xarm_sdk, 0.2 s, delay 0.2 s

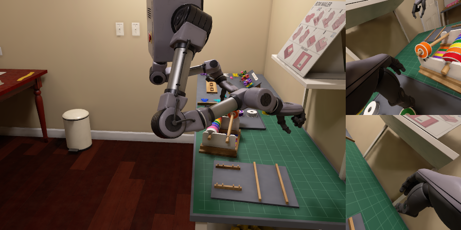R 410 -310 217, 42 0 -91, 88 25 41, 30, tips 15 24 124, 22 69 125, 5 69 126, -11 40 66, -27 38 59. L 361 216 115, 0 -24 -97, -63 75 -19, 73, tips 15 -2 125, 24 -90 125, 5 -91 126, -11 -40 66, -27 -38 59. Base. Camera -200 -1217 670, 16 91 -38, 99 -17 0
right.set_servo_cartesian([409.9, -309.5, 217.0, 155.7, 6.1, 103.4])
right.set_gripper_position(262)
right.move_thumb(14.7, 24.5, 124.0)
right.move_index(22.5, 69.3, 125.4)
right.move_middle(5.0, 68.9, 125.7)
right.move_ring(-11.3, 40.2, 65.6)
right.move_little(-27.1, 37.7, 59.3)
left.set_servo_cartesian([360.8, 216.2, 115.5, -168.8, -8.6, -141.8])
left.set_gripper_position(646)
left.move_thumb(15.0, -2.5, 124.5)
left.move_index(24.5, -90.3, 125.4)
left.move_middle(5.0, -90.6, 125.7)
left.move_ring(-11.3, -40.1, 65.8)
left.move_little(-27.0, -37.6, 59.2)
base.move(0.0, 0.0, 0.0)

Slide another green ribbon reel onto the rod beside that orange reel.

right.set_servo_cartesian([409.8, -310.0, 217.1, 155.7, 6.1, 103.4])
right.move_thumb(14.8, 24.1, 124.8)
right.move_index(22.9, 68.9, 125.4)
right.move_ring(-11.5, 40.3, 65.0)
right.move_little(-27.3, 37.7, 59.4)
left.set_servo_cartesian([363.9, 248.9, 106.3, -174.2, 8.4, -145.6])
left.set_gripper_position(651)
left.move_thumb(15.0, -2.6, 124.6)
left.move_index(24.5, -90.0, 125.3)
left.move_middle(5.0, -90.8, 125.7)
left.move_ring(-11.5, -40.1, 65.9)
left.move_little(-27.1, -37.7, 59.1)
base.move(0.0, -0.1, 0.0)
